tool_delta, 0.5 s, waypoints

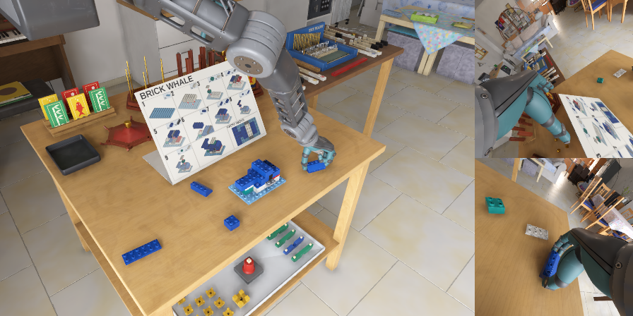R 261 729 883, 0 100 0, 92 0 39, 61, tips 15 8 124, 23 85 125, 6 84 125, -10 40 65. L -60 368 1106, 0 100 0, -76 0 -65, 96, tips 15 12 123, 21 -106 124, 4 -106 125, -13 -107 122. Base. Camera 747, 0 62 78, 100 0 0

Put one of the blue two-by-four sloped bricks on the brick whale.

R500498471500500500485t500504500i500498500m500497500r500501496 L500500501 B500500500
